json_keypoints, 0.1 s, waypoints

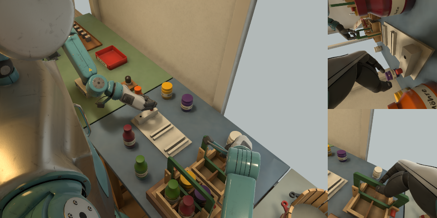R 497 -99 157, -9 39 -91, 97 23 0, 0, tips 15 38 124, 16 55 125, 6 44 69. L 413 258 93, 80 27 -54, -33 94 0, 18, tips 15 -24 125, 15 -69 126, 6 -44 75. Base. Camera 125 -383 831, 32 58 -75, 89 -47 1
{"right": {"points": [507.8, -146.2, 266.6, 486.8, -101.1, 157.0, 506.2, -96.5, 157.0], "thumb": [15.2, 38.0, 123.7], "index": [16.2, 55.0, 125.1], "middle": [6.3, 43.8, 69.3]}, "left": {"points": [317.4, 224.6, 157.8, 406.7, 275.5, 93.1, 419.2, 239.6, 93.2], "thumb": [15.3, -23.5, 124.7], "index": [15.3, -69.5, 125.6], "middle": [6.1, -43.6, 74.7]}, "base": [0.0, 0.0, 0.000]}

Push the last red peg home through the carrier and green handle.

{"right": {"points": [508.1, -146.5, 266.7, 486.7, -101.0, 157.3, 506.2, -96.6, 157.1], "thumb": [17.4, 57.6, 115.8], "index": [19.8, 36.9, 117.1], "middle": [6.3, 43.7, 67.3]}, "left": {"points": [317.3, 224.6, 155.1, 406.6, 275.5, 90.3, 419.1, 239.5, 90.4], "thumb": [15.4, -23.6, 124.7], "index": [14.9, -69.2, 125.5], "middle": [6.0, -44.2, 74.5]}, "base": [0.4, -0.6, 0.000]}
